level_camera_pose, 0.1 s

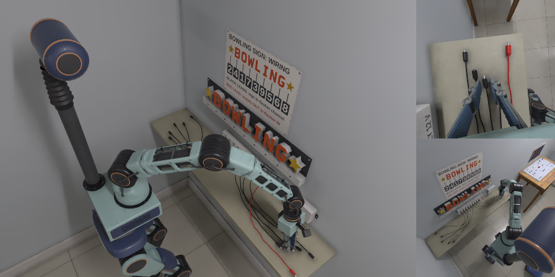R 341 1181 624, 12 98 -12, -72 0 -69, 25. Base. Camera 1205, 0 68 73, 100 -1 0
R585795406512598488428500431025 B500500500

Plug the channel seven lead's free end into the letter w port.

R585795406512598487428500431000
